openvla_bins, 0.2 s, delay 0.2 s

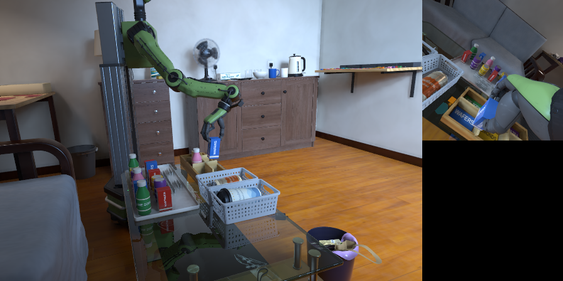R 14 -8 1282, 3 97 25, -93 12 -36, 42, tips 15 17 124, 24 74 125, 7 74 125, -11 43 56. Base. Camera 903, -4 -97 -24

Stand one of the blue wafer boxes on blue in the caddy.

125 135 132 118 133 122 71 128 128 128 128 128 128 128 128 128 128 128 128 128 128 128
